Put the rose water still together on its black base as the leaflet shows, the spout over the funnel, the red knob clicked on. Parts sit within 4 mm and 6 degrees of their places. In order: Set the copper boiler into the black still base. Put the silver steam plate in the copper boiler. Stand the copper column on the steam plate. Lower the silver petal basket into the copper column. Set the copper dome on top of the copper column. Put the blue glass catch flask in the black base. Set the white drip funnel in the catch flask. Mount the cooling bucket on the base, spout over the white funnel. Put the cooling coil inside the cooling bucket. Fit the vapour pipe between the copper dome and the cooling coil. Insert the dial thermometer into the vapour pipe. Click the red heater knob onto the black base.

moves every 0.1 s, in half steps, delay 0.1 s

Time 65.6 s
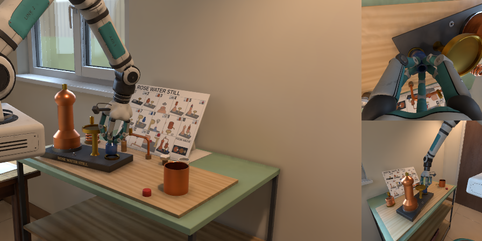C513 R436592565475596512515492599020t500482646i516494646m510514646r489515646l483494646e414456500

hold
R500500497502500499500
R500504497500500494500
R500506497498500491500t500511494i486504492r510488491l512502494
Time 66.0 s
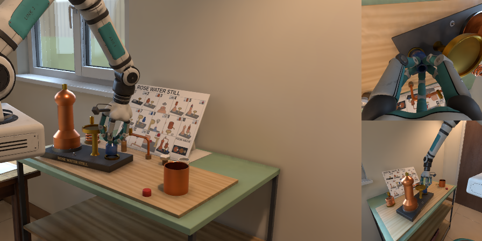C513 R436593565476596512515491599020t500482646i516494646m510514646r489515646l483494646e414456500

R500506497496500493500
R500508497498500494500
R500508497
R500508497
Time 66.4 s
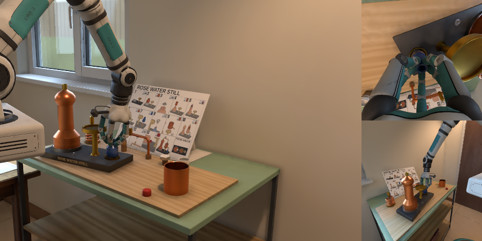C513 R436595565481598510514492599020t500482646i516494646m510514646r489515646l483494646e413456501

R500508497
R500506497
hold
hold
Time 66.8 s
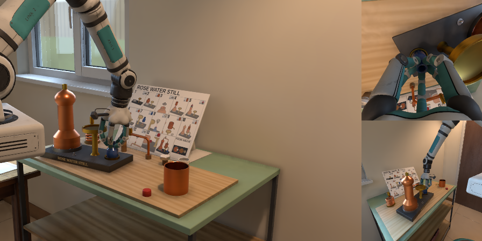C513 R437596565481598510514492599020t500482646i516494646m510514646r489515646l483494646e414457502

hold
Rt500506497i493502496m495494496r505494496l506501497
Rt500499500i499500500m500499500r500499500l501500500
Ri501500500m500501500r500501500l499500500
Rm500501500r500501500
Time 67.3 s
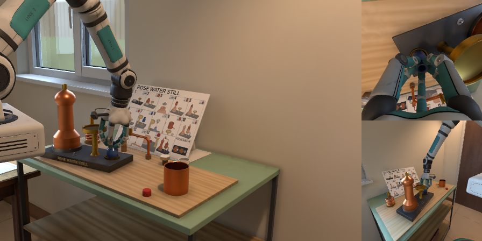C513 R437596565481598510514492599022t500481647i517494647m511515647r488515646l482494646e414457502

Rt500500499i500500499m500501499r500501499l499500499
Rt500499499i501500499r499501499
Rt500495500i505498500m503504500r497504500l495498500
Rt500494500i506498500
Rt500496500l496499501
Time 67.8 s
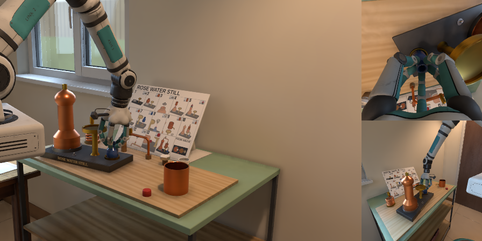C513 R437596565481598510514492599026t500479646i519494646m512517646r487517646l480493645e414457502

Rt500499500i502499500
R500490497
R503478495
R506468492
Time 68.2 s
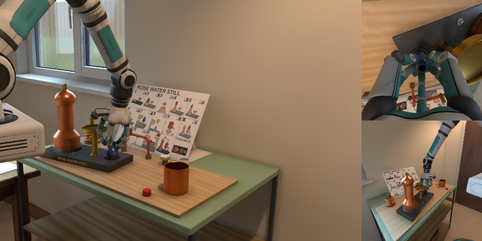C513 R437596565481598510514492599034t500475646i524492646m514520647r485520646l476492646e414457502

R509466492
R508474494
R503486497
hold
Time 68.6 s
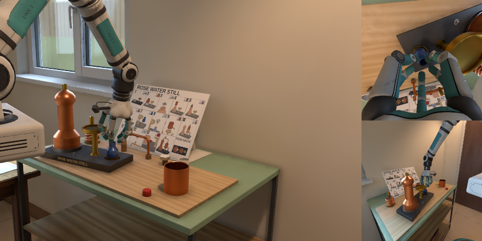C513 R438590564481598510514492599034t500475646i524492646m514520647r485520646l476492646e413454499

hold
hold
hold
R506486495t500497500i502500500m502502500r499502500l498499500
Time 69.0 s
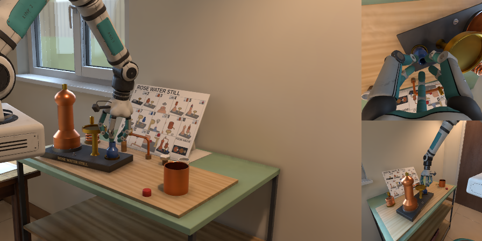C513 R438590565481598510514492599034t500475646i524492646m514520647r485520646l476492646e412454499

R518476493t500494500i506499500m504505500r497505500l495498500
R541476489499502498500t500491500i509498500m505507500r495507500l492497500
R563484488496502495500t500490500i510497500m506509500r494509500l490497500
R585498489496500493500t500492500i508497500m505507500r495507500l491498500
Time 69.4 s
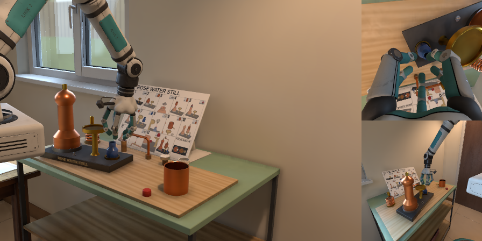C513 R444586563482598510515493599047t500468646i530491646m518525646r482525646l471490646e413453497

R596510487495500491500
R601518486494500490500r498502500
R601522486494502490500
R599526487495502488500
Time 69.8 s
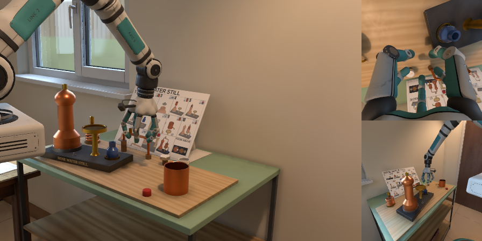C513 R465589561488599506514496599060t500462646i536488646m522531647r478531646l463489646e421458498

R600528489495500488500
R599526490495500488500
R596526490497500490500
R586524490497502490500
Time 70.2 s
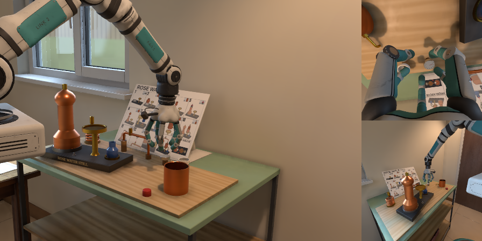C513 R486595559495600502515498599061t500462646i536488646m522531647r477531646l463488646e431468501

R573524491496502493500
R556520492498500494500
R540518495
R523512496
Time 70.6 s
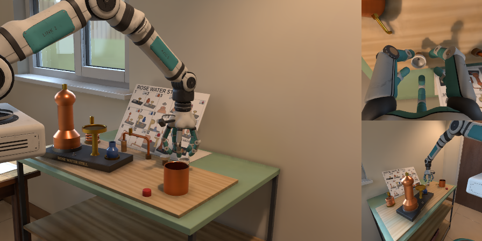C513 R501600558499600500515500599061t500462646i536488646m522531647r477531646l463488646e439477502

R509506498
hold
hold
hold
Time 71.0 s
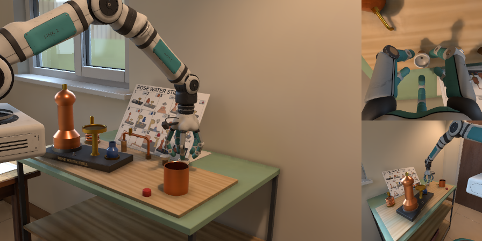C513 R503602558500600500515500599061t500462646i536488646m522531647r477531646l463488646e441480503

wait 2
R499506496t500503500i497501500m498497500r502497500l503500500
R499512496t500504500i496501500m497496500r503496500l504501500
R500520497t500504500i496501500l504501500
R499522498t500504500i496501500m497496500r503496500l504501500
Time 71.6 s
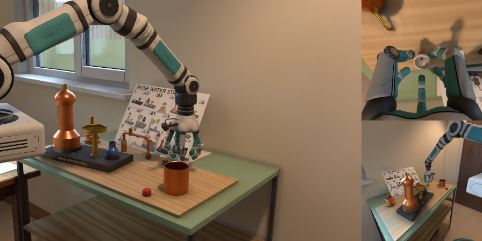C513 R503603558500600500515500599056t500464646i534489646m521529647r479529646l465489646e441480503

R499522498t500504500i496501500m497496500r503496500l504501500
R500514497t500504500i496502500m497496500r503496500l504501500
R500504497t500504500i496502500m497496500r503496500l504501500
Rt500504500i496502500m497496500r503496500l504501500
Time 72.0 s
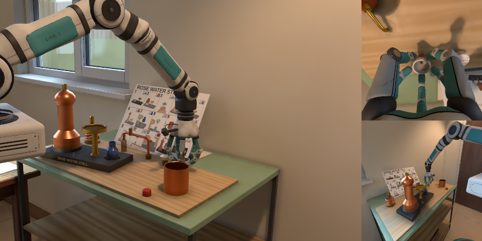C513 R503608558500600500515500599045t500469646i530490646m518524647r482525647l470490646e442483504

Rt500504500i496501500m497496500r503496500l504502500
Rt500499500i496501500m500499500r500499500l504502500
Rt500501500i499500500m499498499r501498499l501501500
Rt500505498i494502497m495494497r505494497l506502497
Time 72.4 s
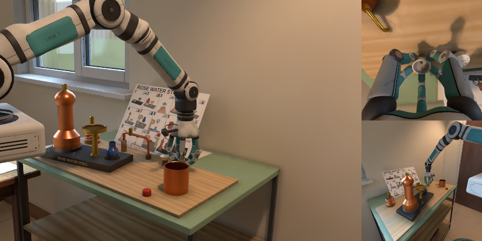C513 R503608558500600500515500599041t500471647i526492647m516522647r484523647l473491647e442483504

Rt500509497i489503495m492490495r508490495l511503495
Rt500510496i487504494m491488494r509488494l513504494
Rt500509496
R500486497m492489494r508489494
R499474496
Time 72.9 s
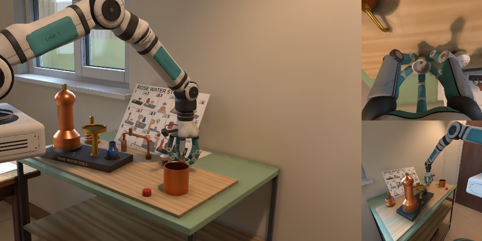C513 R503608558500600500515500599037t500472646i525492646m515521647r485521647l474491646e442483504

R495460497
R485454497501500502500
R462450501501500504500
R437452503502500506500
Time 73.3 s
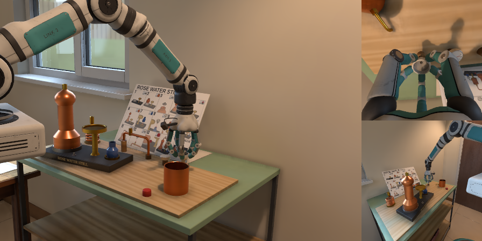C513 R502601558500600501515499599037t500472646i525492646m515521647r485521647l474491646e440478502

R417456507504500507500
R404462508505500509500
R401464507505498512500
R402466505505498512500
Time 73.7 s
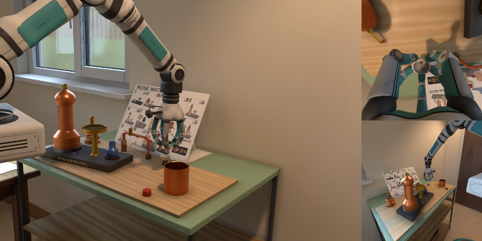C513 R485592560495600503515498599037t500472646i525492646m515521647r485521647l474491646e431467500

R403468506505500512500
R400470506505500512500
R400474509505498509500
R401480510505498509500i489504495r507488494l512505495
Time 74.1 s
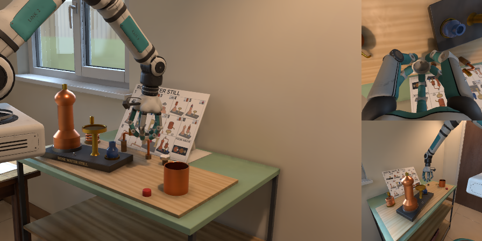C513 R464585562488599506515496599037t500472646i525492646m515521647r485521647l474491646e421458497

R410488508503500510500
R424492506504500507500
R441498505502500506500
R456502503
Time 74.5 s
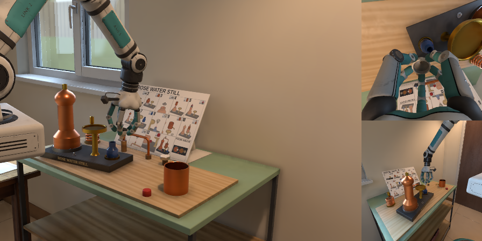C513 R445582564482598509515494599037t500472646i525492646m515521647r484521647l474491646e413453496

R474504501
R490502501
hold
hold
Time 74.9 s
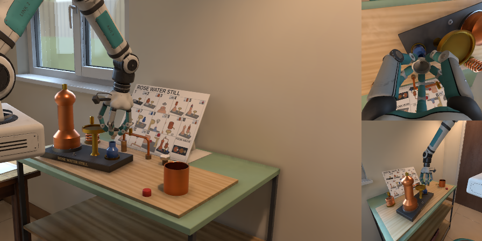C513 R438583565481598509515494599037t500472646i525492646m515521647r484521647l474492646e411452496

R499498496
hold
hold
R499502498
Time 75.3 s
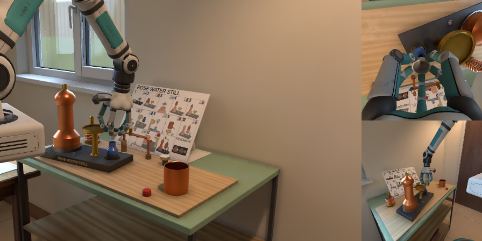C513 R438583565481598509515494599037t500472646i525492646m515521647r484521647l474492646e411452496

R499506498499500498500
R499508498499500496500
R497508497
R497506497499500498500
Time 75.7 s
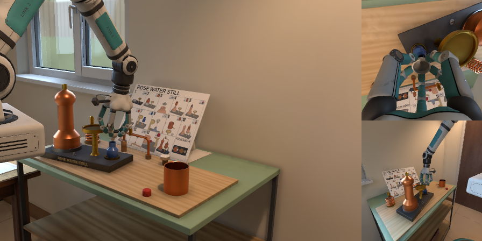C513 R438585565483598509515494599037t500472646i525492646m515521647r484521647l474492646e411452497

R497506497
R499508498
R499508498
R499508498
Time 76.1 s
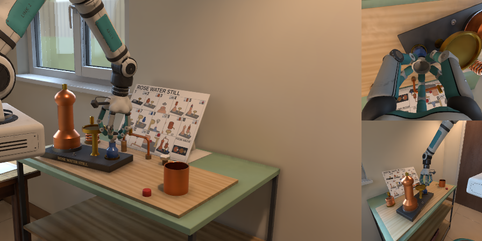C513 R438587565483598508515495599037t500472646i525492646m515521647r484521647l474492646e411453498

R497506497
R497508497
R497506497
R499504498
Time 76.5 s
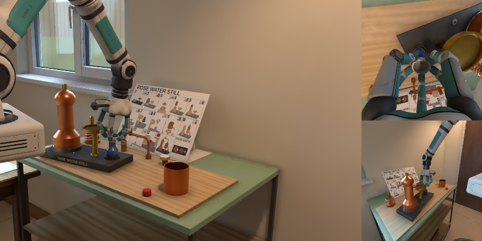C513 R437589565483598508515495599037t500472646i525492646m515521647r484521647l474492646e411454499

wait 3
Rt500507497i492502496m495491495r506491495l509503496
Rt500502499i497501499m498497499r502497499l503501499
Rt500499500i501500500m500501500r500501500l499500500
Rm500501500r499501500
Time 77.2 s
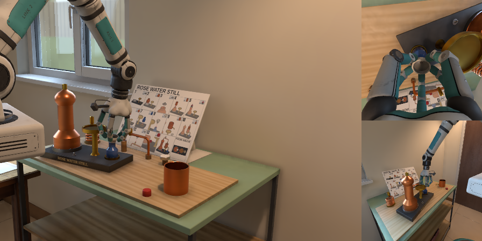C513 R437589565483598508515495599038t500472646i526491646m516521647r484521647l473491646e411454499

Rt500499500i501500500m500501500l499500500
Rm500501500r499500500l499500500
Rt500497500i503499500m502502500r498502500l497499500
Rt500495500i505498500m504506500r496505500l496498500
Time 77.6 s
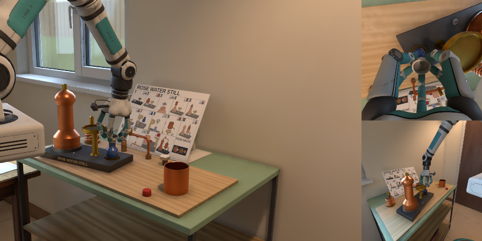C513 R437590565483598508515495599041t500470647i527491647m516523647r483523647l472491647e411454499

Rt500496500m504505500r497505500
Rt500498500r498503500l498499500
R500496497l499500500
R502486496
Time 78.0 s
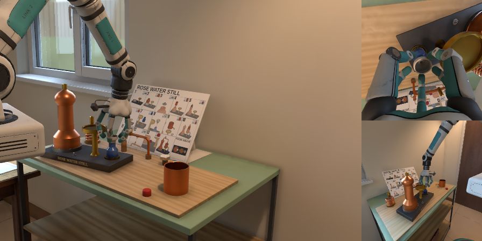C513 R437590565483598508515495599052t500466647i532490647m520528647r480527647l468489647e412454499

R505476493
R506472492
R508474494
R505482496
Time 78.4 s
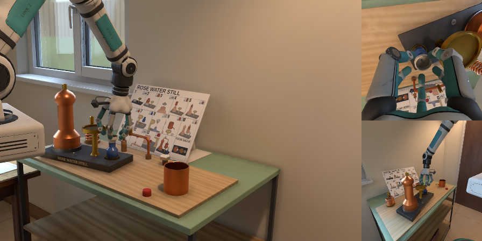C513 R438586565483598508515494599053t500466647i532489647m520528647r480527647l468489647e411453497

hold
hold
hold
hold
R506486492t500499500i502500500m501501500r499502500l498500500
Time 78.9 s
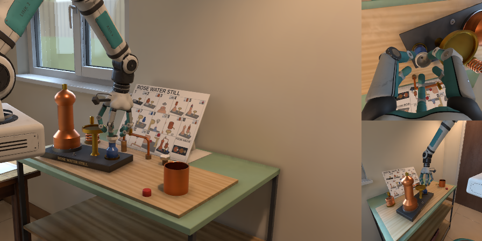C513 R439584564483598508515495599053t500466647i532489647m520528647r480527647l468489647e410452496

R512474487500498500500t500495500i505498500m503504500r497504500l495498500
R525466477503486497500t500492500i508497500m505506500r495507500l492497500
R534468469503474495500t500490500i510497500m506508500r494509500l490497500
R538476465503468495500t500489500i511497500m506509500r494509500l489497500
